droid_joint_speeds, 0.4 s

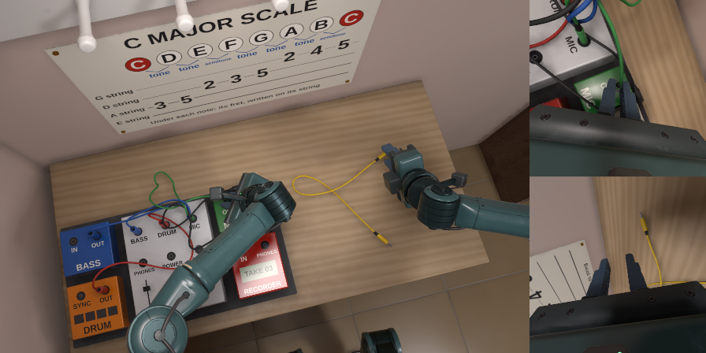R joints 97 42 -102 107 -131 66 -20, 583 -160 133, 70 1 -71, -71 -13 -70, 26. L joints 97 23 -111 82 -110 86 -62, 580 198 69, 30 44 -85, 83 -55 1, 9. Torso joints 386. Base. Camera 347 155 1039, 27 -5 -96, -23 -97 -1

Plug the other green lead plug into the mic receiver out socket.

[0.00, -0.01, 0.00, -0.01, 0.00, 0.00, 0.00, 0.77, -0.03, 0.01, 0.01, -0.01, 0.01, -0.04, -0.01, 1.00, 0.000, 0.000, 0.000, 0.000]
